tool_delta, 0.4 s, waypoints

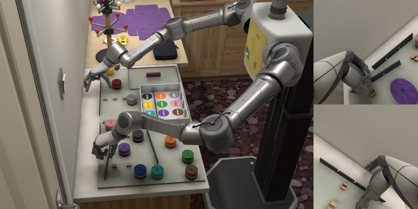R -296 1157 1599, 0 100 0, -99 0 -10, 104, tips 9 -10 133, 26 113 135, 6 112 136, -11 43 71. L -206 1154 1112, 0 100 0, 100 0 -1, 18, tips 16 -33 134, 25 -68 135, 6 -68 135, -11 -44 72. Base. Camera 1217, 0 62 78, 100 0 0

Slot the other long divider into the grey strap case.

R499497506500500500495t501506501i500496501m500496500r500500500 L500500499500500500501t500500500i500499500m500500500r500500500 B500500500
